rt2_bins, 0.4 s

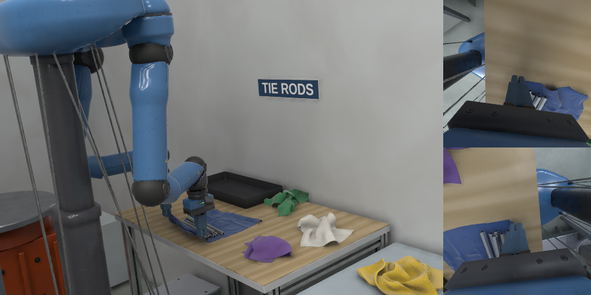R 260 -93 905, 0 0 -100, -100 2 0, 2. L 282 164 907, 1 0 -100, 100 -2 1, 2. Base. Camera -632 -1452 1544, 58 78 -22, 79 -61 -9

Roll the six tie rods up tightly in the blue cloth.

0 130 128 130 128 128 128 255 130 128 130 128 128 128 245 128 128 128
